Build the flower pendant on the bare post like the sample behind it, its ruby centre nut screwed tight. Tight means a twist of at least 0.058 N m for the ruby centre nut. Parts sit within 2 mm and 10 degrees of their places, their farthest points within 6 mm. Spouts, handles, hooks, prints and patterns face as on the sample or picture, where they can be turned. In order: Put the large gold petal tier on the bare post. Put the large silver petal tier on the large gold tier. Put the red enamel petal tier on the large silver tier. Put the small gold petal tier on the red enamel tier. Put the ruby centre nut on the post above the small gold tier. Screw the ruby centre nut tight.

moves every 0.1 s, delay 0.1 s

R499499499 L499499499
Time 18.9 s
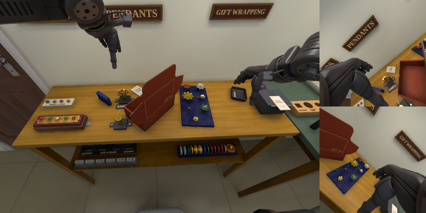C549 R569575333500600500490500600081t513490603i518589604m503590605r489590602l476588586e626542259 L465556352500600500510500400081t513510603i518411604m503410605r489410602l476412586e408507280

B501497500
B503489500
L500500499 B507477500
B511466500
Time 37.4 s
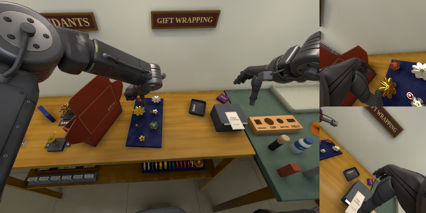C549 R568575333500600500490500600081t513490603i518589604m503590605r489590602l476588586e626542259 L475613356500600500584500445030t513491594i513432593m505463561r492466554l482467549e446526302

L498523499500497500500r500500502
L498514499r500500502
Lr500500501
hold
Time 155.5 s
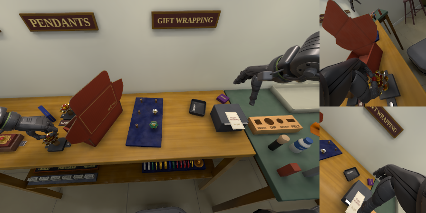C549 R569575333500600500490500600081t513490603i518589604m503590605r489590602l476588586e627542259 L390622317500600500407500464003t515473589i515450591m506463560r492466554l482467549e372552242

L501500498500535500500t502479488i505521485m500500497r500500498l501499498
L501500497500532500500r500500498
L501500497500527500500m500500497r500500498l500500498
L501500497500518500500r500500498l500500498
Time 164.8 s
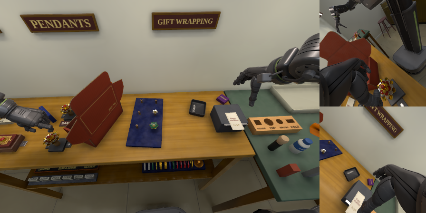C549 R569576333500600500490500600081t513490603i518589604m503590605r489590602l476588586e627543259 L392609315500600500400500498030t512490591i513432592m505464562r492467555l482467550e373551246

L516467486500479500500
L514473488500484499500
L510479490500489499500
hold
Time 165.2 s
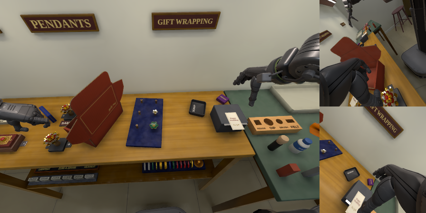C549 R569576333500600500490500600081t513490603i518589604m503590605r489590602l476588586e627543259 L397599311500600500403500474030t513490591i513432592m505464562r492467555l482467550e371550235

L503494497
L501498498
hold
hold
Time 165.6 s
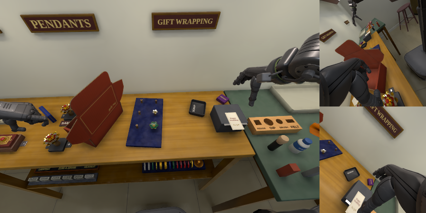C549 R569576333500600500490500600081t513490603i518589604m503590605r489590602l476588586e627543259 L398596310500600500405500469030t513490591i513432592m505464562r492467555l482467550e371550232

hold
hold
hold
hold
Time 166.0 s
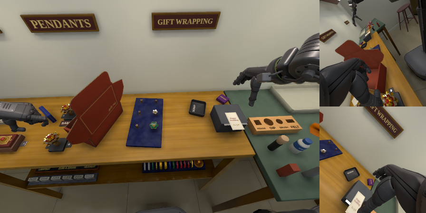C549 R569576333500600500490500600081t513490603i518589604m503590605r489590602l476588586e627543259 L398596310501600500405501469030t513490591i513432592m505464562r492467555l482467550e371550232

hold
hold
hold
hold
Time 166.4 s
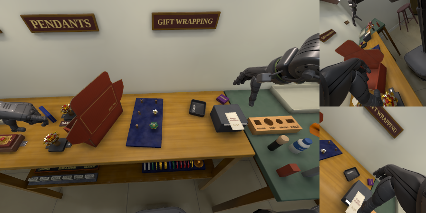C549 R569576333500600500490500600081t513490603i518589604m503590605r489590602l476588586e627543259 L398596310501600500405501469030t513490591i513432592m505464562r492467555l482467550e371550232

done
